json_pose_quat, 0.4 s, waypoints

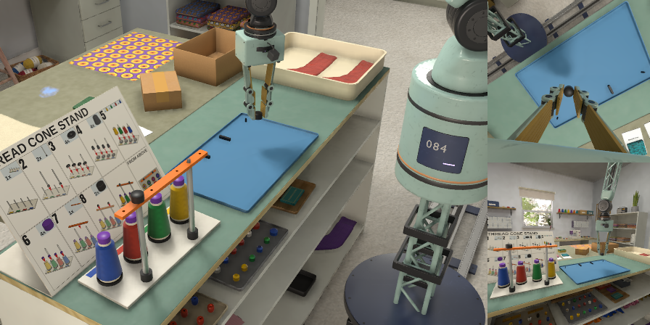R 248 -521 136, -1 -1 -100, 78 -63 0, 27. Base. Camera 1592 202 931, -73 -42 -54, -50 87 1
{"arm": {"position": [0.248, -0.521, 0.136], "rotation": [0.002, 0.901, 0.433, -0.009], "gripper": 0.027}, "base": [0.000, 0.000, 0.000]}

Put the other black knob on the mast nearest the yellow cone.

{"arm": {"position": [0.389, -0.499, 0.191], "rotation": [0.001, 0.805, 0.593, -0.001], "gripper": 0.017}}
